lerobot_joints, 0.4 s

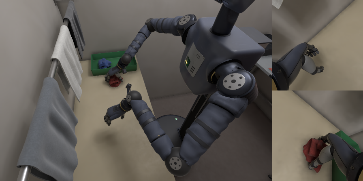R joints 52 61 -86 102 25 -45 72, 521 -308 823, 0 1 -100, 100 -5 0, 96, tips 15 -12 123, 20 102 125, 4 106 125, -12 107 121, -28 104 102. L joints 49 32 -70 110 22 -83 68, 519 80 914, 0 0 -100, -100 3 0, 52, tips 15 -13 124, 21 -80 125, 4 -80 125, -13 -81 122, -27 -83 109. Torso joints 766. Base. Camera 463 497 1636, -9 -64 -76, -99 14 0
{"right_j1.pos": 51.6, "right_j2.pos": 61.1, "right_j3.pos": -86.5, "right_j4.pos": 101.6, "right_j5.pos": 25.1, "right_j6.pos": -45.1, "right_j7.pos": 71.8, "right_grip.pos": 100, "right_thumb_x.pos": 14.7, "right_thumb_y.pos": -12.3, "right_thumb_z.pos": 122.9, "right_index_x.pos": 20.4, "right_index_y.pos": 101.7, "right_index_z.pos": 125.5, "right_middle_x.pos": 4.1, "right_middle_y.pos": 106.5, "right_middle_z.pos": 125.3, "right_ring_x.pos": -12.2, "right_ring_y.pos": 107.1, "right_ring_z.pos": 121.5, "right_little_x.pos": -28.0, "right_little_y.pos": 104.5, "right_little_z.pos": 102.1, "left_j1.pos": 48.9, "left_j2.pos": 32.1, "left_j3.pos": -70.2, "left_j4.pos": 110.2, "left_j5.pos": 22.3, "left_j6.pos": -82.6, "left_j7.pos": 68.1, "left_grip.pos": 54, "left_thumb_x.pos": 14.8, "left_thumb_y.pos": -13.1, "left_thumb_z.pos": 124.2, "left_index_x.pos": 21.0, "left_index_y.pos": -80.3, "left_index_z.pos": 125.4, "left_middle_x.pos": 3.8, "left_middle_y.pos": -80.2, "left_middle_z.pos": 125.0, "left_ring_x.pos": -12.7, "left_ring_y.pos": -81.0, "left_ring_z.pos": 121.7, "left_little_x.pos": -27.4, "left_little_y.pos": -83.2, "left_little_z.pos": 109.2, "t1.pos": 766.2, "forward.pos": 0.0, "left.pos": 0.0, "turn_left.pos": 0.0}

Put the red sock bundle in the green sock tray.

{"right_j1.pos": 51.0, "right_j2.pos": 60.7, "right_j3.pos": -86.4, "right_j4.pos": 101.0, "right_j5.pos": 24.4, "right_j6.pos": -44.8, "right_j7.pos": 72.2, "right_grip.pos": 100, "right_thumb_x.pos": 14.8, "right_thumb_y.pos": -9.8, "right_thumb_z.pos": 123.5, "right_index_x.pos": 21.0, "right_index_y.pos": 102.8, "right_index_z.pos": 124.6, "right_middle_x.pos": 4.2, "right_middle_y.pos": 104.1, "right_middle_z.pos": 125.3, "right_ring_x.pos": -12.2, "right_ring_y.pos": 104.6, "right_ring_z.pos": 121.5, "right_little_x.pos": -27.9, "right_little_y.pos": 103.0, "right_little_z.pos": 103.2, "left_j1.pos": 48.9, "left_j2.pos": 32.1, "left_j3.pos": -70.2, "left_j4.pos": 110.2, "left_j5.pos": 22.3, "left_j6.pos": -82.6, "left_j7.pos": 68.1, "left_grip.pos": 54, "left_thumb_x.pos": 14.9, "left_thumb_y.pos": -13.0, "left_thumb_z.pos": 124.3, "left_index_x.pos": 21.0, "left_index_y.pos": -79.9, "left_index_z.pos": 125.3, "left_middle_x.pos": 3.8, "left_middle_y.pos": -80.8, "left_middle_z.pos": 125.0, "left_ring_x.pos": -12.7, "left_ring_y.pos": -81.2, "left_ring_z.pos": 121.7, "left_little_x.pos": -27.4, "left_little_y.pos": -83.4, "left_little_z.pos": 109.1, "t1.pos": 766.2, "forward.pos": 0.0, "left.pos": 0.0, "turn_left.pos": 0.0}
